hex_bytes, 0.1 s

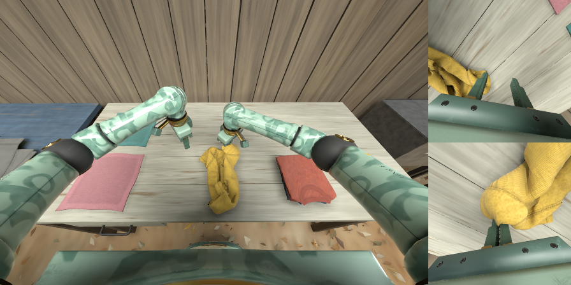R 66 531 406, -1 99 16, -72 10 -69, 4. L -127 467 370, 0 100 3, -53 -3 85, 50. Base. Head 0 52. Camera 1381, 0 79 61, 100 0 0

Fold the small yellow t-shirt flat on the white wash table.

8187EA7EE7F580C73AFFF7F07F280D7EF7EE7778C8800800800800800
